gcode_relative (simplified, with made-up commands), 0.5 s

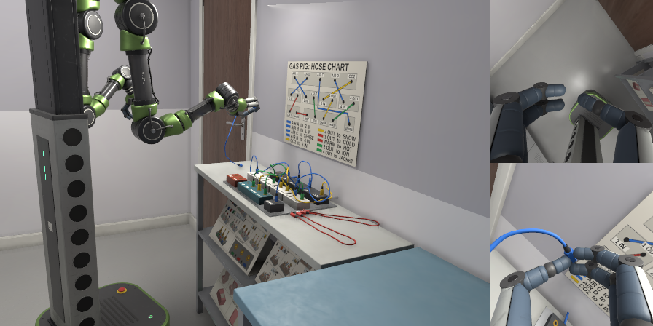R 645 -249 1158, 99 -3 -11, 5 -73 68, 0, tips 0 -10 130, 12 11 130, -12 3 129. L 358 341 1058, 11 33 -94, 48 -84 -24, 16, tips 0 17 130, 12 -16 131, -12 -16 130. Base. Camera -594 -1443 1334, 68 69 -24, 72 -70 3

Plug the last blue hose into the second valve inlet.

T1 G91 G1 X-35.2 Y-50.1 Z-44.2 A20.5 B11.3 C-13.4 S0.0
